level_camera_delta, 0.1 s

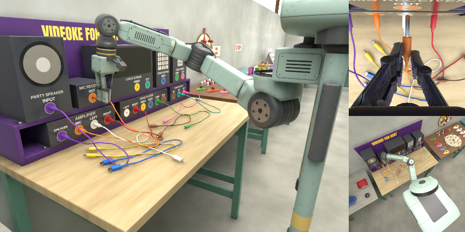R -250 196 840, -12 99 7, 52 1 86, 13. Base. Camera 369, 0 31 95, 100 -1 0

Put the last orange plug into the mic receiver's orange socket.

R493500504501499501487
